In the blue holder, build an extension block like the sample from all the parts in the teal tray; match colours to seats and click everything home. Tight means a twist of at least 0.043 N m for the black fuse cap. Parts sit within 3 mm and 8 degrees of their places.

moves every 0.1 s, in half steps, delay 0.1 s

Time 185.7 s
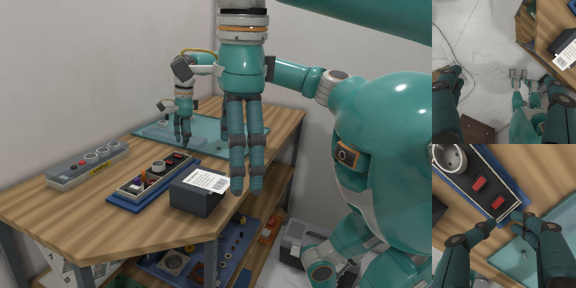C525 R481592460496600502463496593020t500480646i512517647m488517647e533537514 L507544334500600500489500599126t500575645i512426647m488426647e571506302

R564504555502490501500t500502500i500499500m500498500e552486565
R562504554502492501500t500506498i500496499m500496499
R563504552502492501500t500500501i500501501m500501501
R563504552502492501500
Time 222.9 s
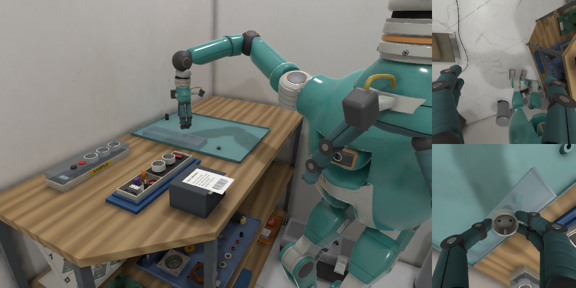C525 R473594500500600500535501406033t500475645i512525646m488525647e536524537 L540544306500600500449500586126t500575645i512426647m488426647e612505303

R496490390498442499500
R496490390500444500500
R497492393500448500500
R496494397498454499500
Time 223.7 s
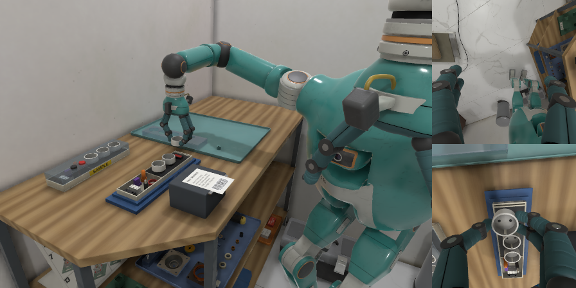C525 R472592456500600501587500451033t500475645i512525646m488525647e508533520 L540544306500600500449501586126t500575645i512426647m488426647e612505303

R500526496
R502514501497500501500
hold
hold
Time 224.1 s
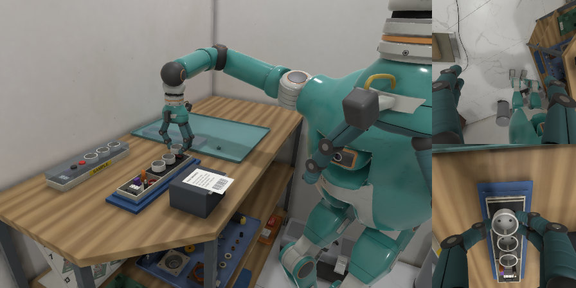C525 R472597453500600500588500452033t500475645i512525646m488525647e507535519 L540544306500600500449500586126t500575645i512426647m488426647e612505303

hold
R500504500500498500500
R503508499
R503510499500498500500
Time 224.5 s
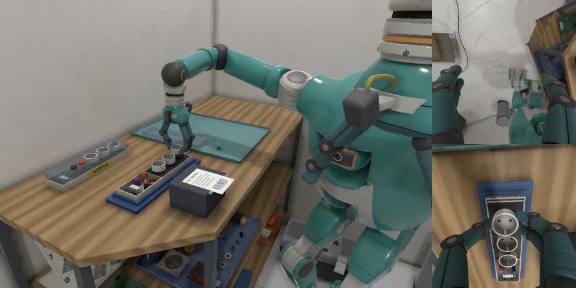C525 R472597453500600500588500452033t500475645i512525646m488525647e507535519 L540544306500600500449500586126t500575645i512426647m488426647e612505303

R501508498
R500506500
R500506500
R500506500
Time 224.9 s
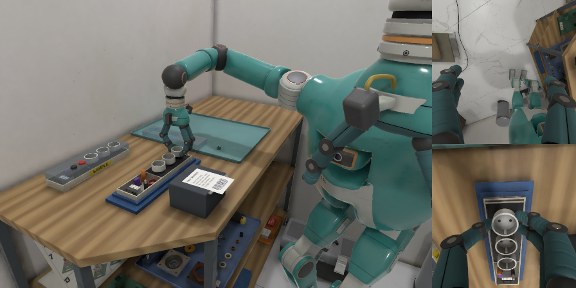C525 R472599453500600500588500453033t500475645i512525646m488525647e507535519 L540544306500600500449500586126t500575645i512426647m488426647e612505303

R500506500
R500504500
hold
hold
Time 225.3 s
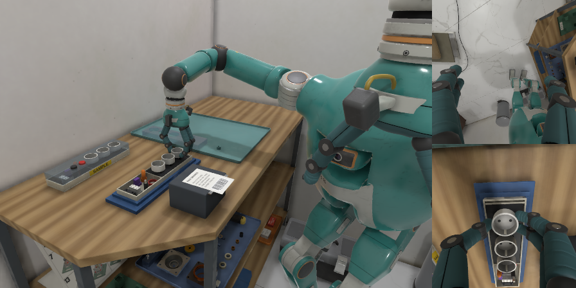C525 R472600453500600500588500453034t500474645i512525646m488525647e506536519 L540544306500600500449500586126t500575645i512426647m488426647e612505303

Rt500510497i500492498m500492498
Rt500503499i500497499m500497499
Rt500499500i500501500m500501500
Rt500498500i500502500m500502500
Rt500498500i500503500m500503500
Rt500498500
R500498500
R500488500
R500478500
R500474500
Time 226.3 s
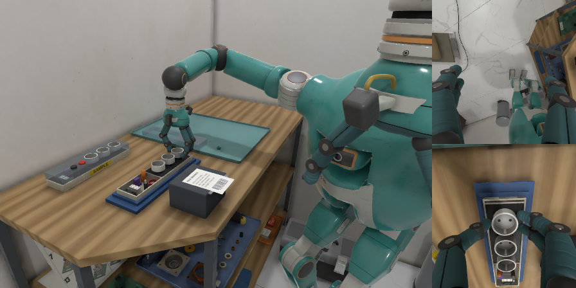C525 R472599453500600499588500453040t500471645i512528646m488529647e507535519 L540544306500600500449500586126t500575645i512426647m488426647e612505303

R502476501500498500500t500496500i500504500m500504500
R509486500500486500500t500488500i500512500m500511500
R518496500500472500500i500511500m500511500
R522500500503466499500
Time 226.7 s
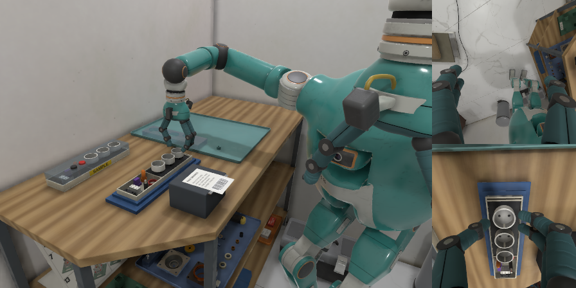C525 R473594453500600499590500457047t500467645i512532647m488532647e507534519 L540544306500600500449500586126t500575645i512426647m488426647e612505303

R522500500503466499500
R522500500500466500500
R523500503498468499500
R524500501500468500500
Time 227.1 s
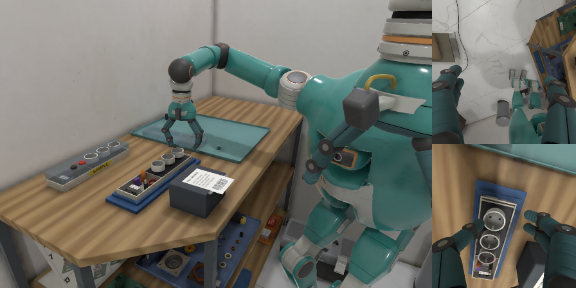C525 R478594453500600500598500481063t500459645i512540646m488540647e508534521 L540544306500600500449500586126t500575645i512426647m488426647e612505303

R522502500500468500500
R513518500500480500500
R504532500
R500532500
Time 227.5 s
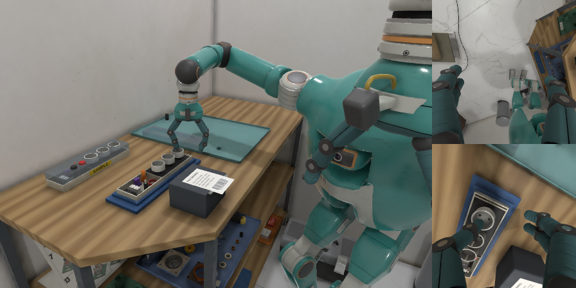C525 R482596453500600500600500502063t500459645i512540646m488540647e510533522 L540544306500600500449500586126t500575645i512426647m488426647e612505303

R500524500
R500518500
R502524501
R502528501
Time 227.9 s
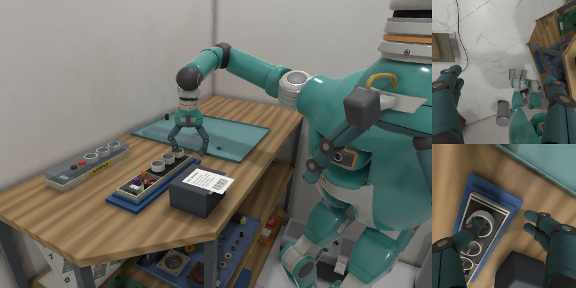C525 R482600453498600500600502502063t500459645i512540646m488540647e510534522 L541544306500600500449500586126t500575645i512426647m488426647e612505303

R502534501t500499501
hold
Rt500498502
Rt500497503
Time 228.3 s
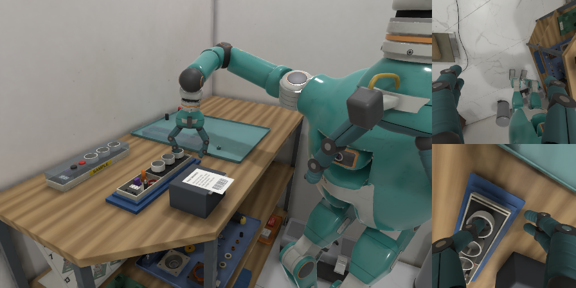C525 R482601453495600500600505501062t500460644i512540646m488540647e510534523 L541544306500600500449500586126t500575645i512426647m488426647e612505303

hold
hold
R502524501
R502516501t500496503
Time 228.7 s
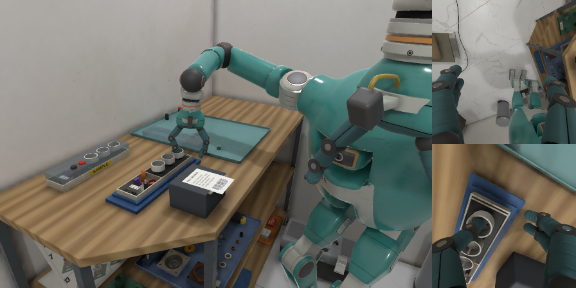C525 R482601453494600500600506501062t500460645i512540646m488540647e510534523 L541544306500600500449500586126t500575645i512426647m488426647e612505303

R499510502
R499502502
R500492500
R498482499
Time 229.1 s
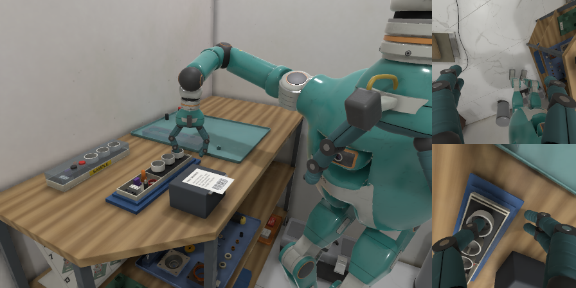C525 R482600453497600500600503502063t500459647i512540646m488540647e510534522 L541544306500600500449500586126t500575645i512426647m488426647e612506303

R498472499t500500499
R497470496t500502498e500488496
R489482481
R478494460
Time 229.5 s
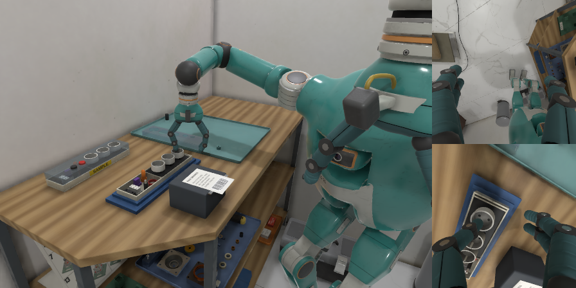C525 R482595453500600500600500502065t500458647i512540646m488540647e510533522 L540544306500600500449500586126t500575645i512426647m488426647e612505303

R472502450
R473504452
R486518470
R497532489
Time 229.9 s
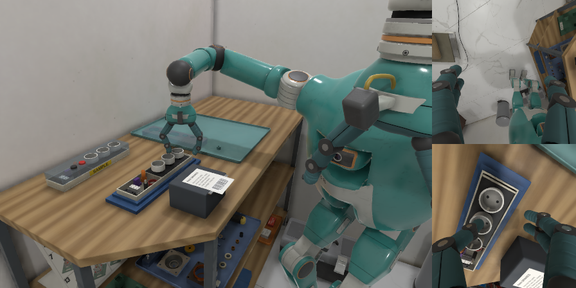C525 R477595444500600500600500502064t500459646i512540646m488540647e502535513 L540544306500600500449500586126t500575645i512426647m488426647e612505303

R500532500
R500524500
R500520500
R502526501
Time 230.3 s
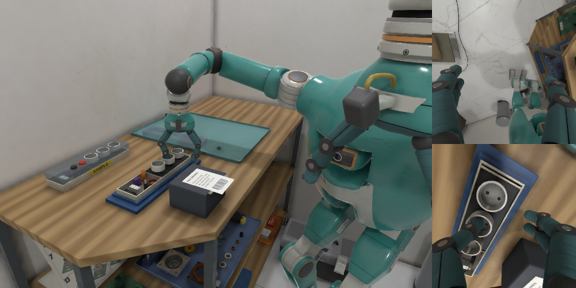C525 R476600442499600500600501502063t500459645i512540646m488540647e501537512 L541544306500600500449500586126t500575645i512426647m488426647e612505303

R502532501
R502536501
R502536501
Rt500498502
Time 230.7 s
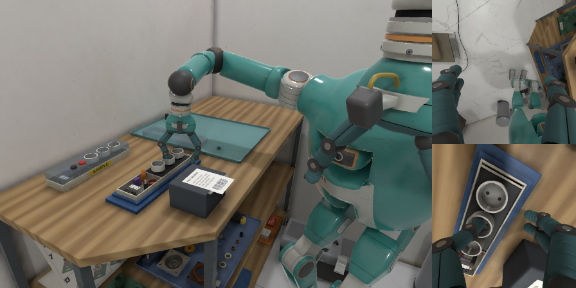C525 R476601442495600500600505501062t500460644i512540646m488540647e501537513 L541544306500600500449500586126t500575645i512426647m488426647e612505303

Rt500497502
R504534502t500497503
R504532502
R502526501t500496503
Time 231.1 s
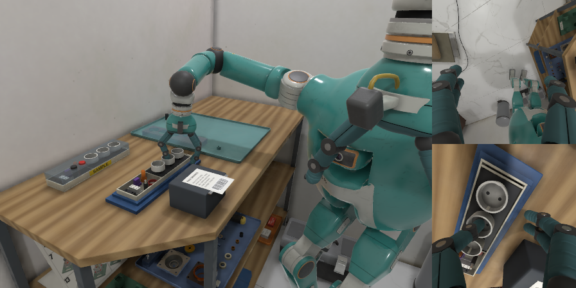C525 R476601442494600500600506501062t500460644i512540646m488540647e502537513 L541544306500600500449500586126t500575645i512426647m488426647e612506303

R502518501
R502510501
R500502500t500496502
R499486502
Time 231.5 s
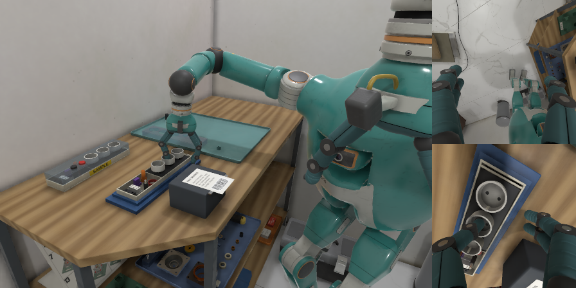C525 R476600442496600500600504501063t500459646i512540646m488540647e501537513 L541544306500600500449500586126t500575645i512426647m488426647e612506303

R498468504t500502500i500496500m500496500
R496450516500500496500t500509499i500488500m500488500
R492446534499504497500t500508499i500488500m500488500
R485464564501518498500t500512499i500488500m500488500
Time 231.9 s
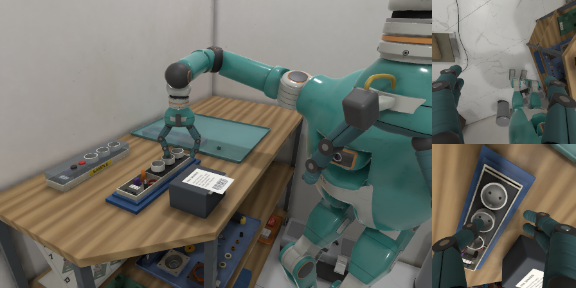C525 R476594444499600500600501502059t500460647i512536647m488536647e502536513 L540544306500600500449500586126t500575645i512426647m488426647e612505303

R479488590501532498500t500513499i500490500
R477502603498544499500t500512499i500495500m500494500
R476504604498554499500t500506500i500495500m500495500
R477504603498560499500t500501500i500499500m500498500
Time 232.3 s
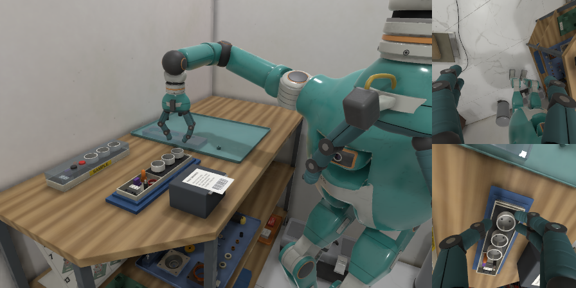C525 R472590461500600499598499480033t500474646i512524647m488525647e512532524 L540544306500600500449500586126t500575645i512426647m488426647e612505303

R477504603498560499500t500505499i500495499m500495499
R478506604500560500500t500503499i500498499m500497499
R477506603500560500500t500508497i500495498m500494498e543490526
R477504603500560500500t500499501i500501501m500501501
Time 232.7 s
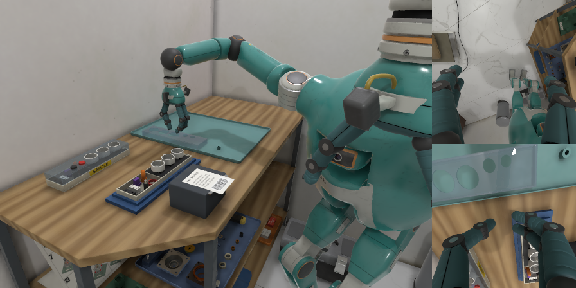C525 R466591486500600498576498435024t500479645i512520646m488520646e526527533 L540544306500600500449500586126t500575645i512426647m488426647e612505303

R477504603497560501500t500498501m500502501
R478506604497560501500
R477504603499560502500i500501500m500501500
R478504601500560500500
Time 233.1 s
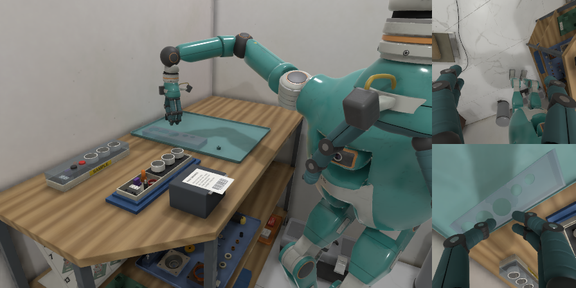C525 R462592506499600495545496411025t500478645i512521647m488521647e531525536 L540544306500600500449500586126t500575645i512426647m488426647e612505303

R477506603499560502500
R477504603501560503500
R477504603501560503500
R478506601499558502500
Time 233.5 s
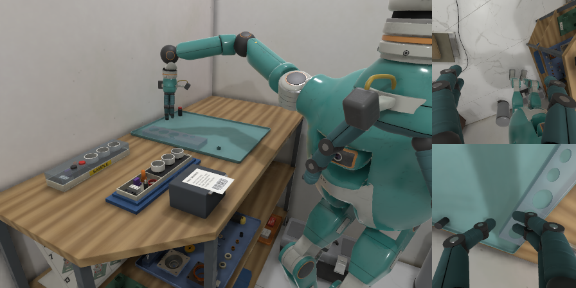C525 R457592528496600495501495400026t500478645i512521646m488521647e532525536 L540544306500600500449500586126t500575645i512426647m488426647e612505303

R479504599499556502500
R480506596501548503500
R482506587502538501500
R485510573502524501500
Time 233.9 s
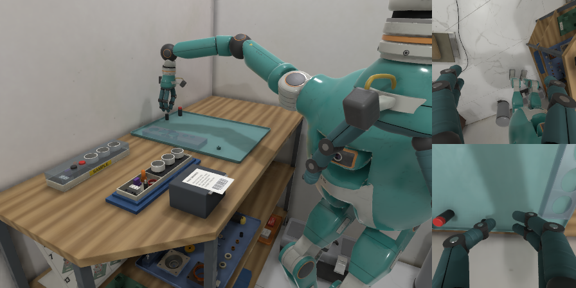C525 R452593549494600496461494408026t500478645i512521646m488521647e527527534 L540544306500600500449500586126t500575645i512426647m488426647e612505303

R486518558502512501500
R491524536502506501500
R497528514
R500518504
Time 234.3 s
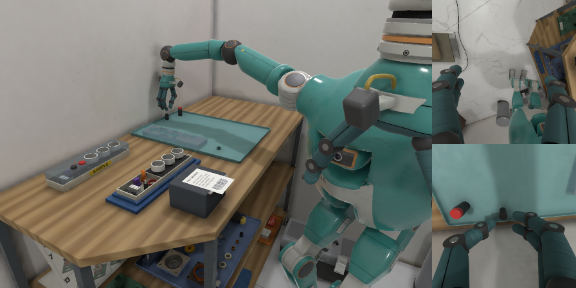C525 R449597562493600497449494414026t500478645i512521646m488521647e520532531 L540544306500600500449500586126t500575645i512426647m488426647e612505303

hold
hold
R496512500500498500500
R493524501
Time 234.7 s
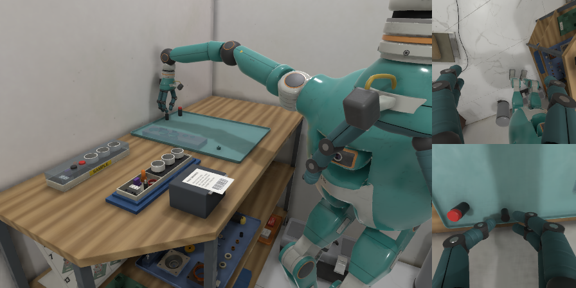C525 R449599562493600498449495414026t500478645i512521646m488521647e519533531 L540544306500600500449500586126t500575645i512426647m488426647e612505303

R495530502500498500500
R499526502
R500520500
R501514498
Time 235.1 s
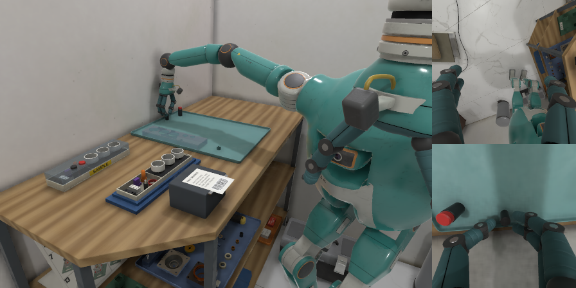C525 R448605562493600498450495413026t500478645i512521646m488521647e517535530 L540544306500600500449500586126t500575645i512426647m488426647e612505303

hold
hold
hold
Rt500505500i500495500m500495500
hold
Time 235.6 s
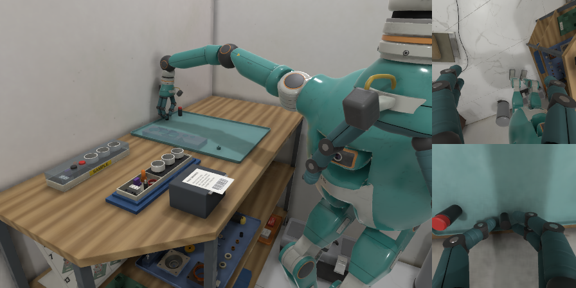C525 R448606562493600498451495413026t500478645i512521646m488521647e517535530 L540544306500600500449500586126t500575645i512426647m488426647e612505303

Rm500495500
Rt500505500i500495500m500495500
Rt500504500i500495500m500495500
Rt500505500i500495500m500495500
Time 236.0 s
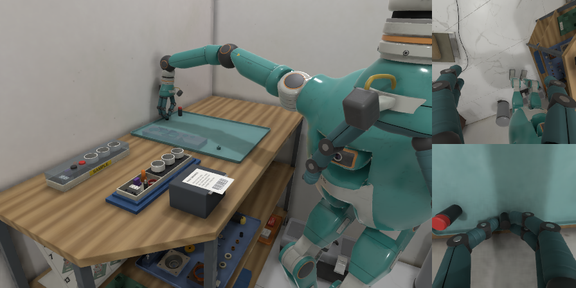C525 R448606562493600498451495413015t500483645i512516646m488516647e517535530 L540544306500600500449500586126t500575645i512426647m488426647e612505303

Rt500501500i500499500m500499500
Rt500503499i500498499m500498499
Rt500506497i500496498m500496498
hold
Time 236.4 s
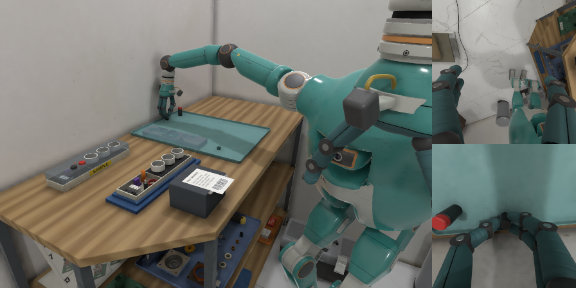C525 R448606562493600498451495413010t500486645i512513647m488513647e517535530 L540544306500600500449500586126t500575645i512426647m488426647e612505303

Rt500506497i500495498m500495498
Rt500506498
hold
hold
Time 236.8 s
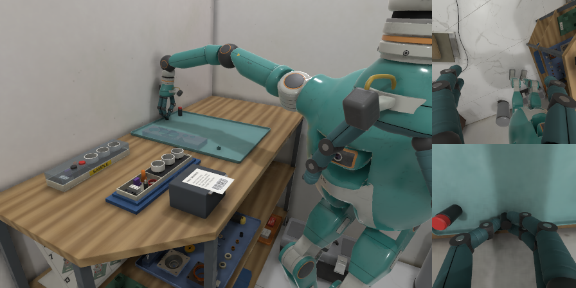C525 R448606562493600498450495413008t500487645i512513646m488512646e517535530 L540544306500600500449500586126t500575645i512426647m488426647e612505303

R500484500
R500470496
R502462474500498500500
R500466446500492500500
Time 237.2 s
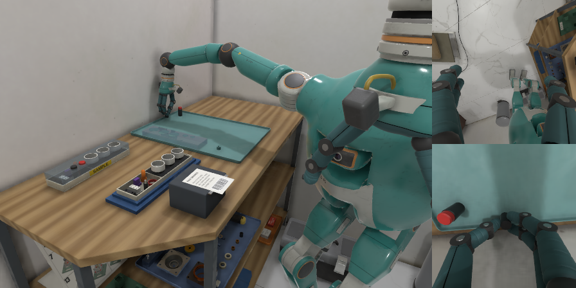C525 R448602561493600498451495413008t500487645i512513646m488512646e518534530 L540544306500600500449500586126t500575645i512426647m488426647e612505303

R502474422499482502500
R503484403500470500500e532484516
R503488394498458499500
R501490393498450499500
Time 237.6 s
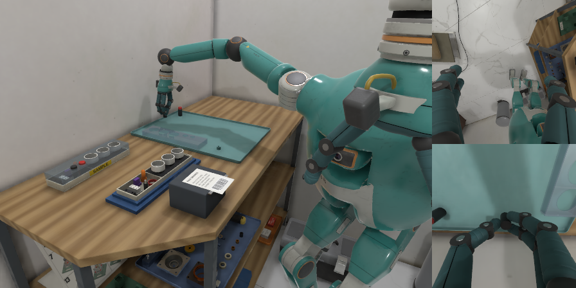C525 R449597543493600497466495406008t500487645i512513646m488512646e525529533 L540544306500600500449500586126t500575645i512426647m488426647e612505303

R504492396498446499500
R505492394498444499500
R505492394498444499500
R503492394500444500500
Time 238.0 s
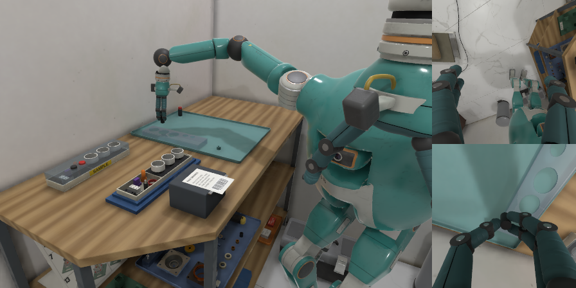C525 R450595521495600494506495400008t500487645i512513646m488512646e526528534 L540544306500600500449500586126t500575645i512426647m488426647e612505303

R503490394500444500500
R503490394498444499500
R503492394498446499500
R503492394498446499500
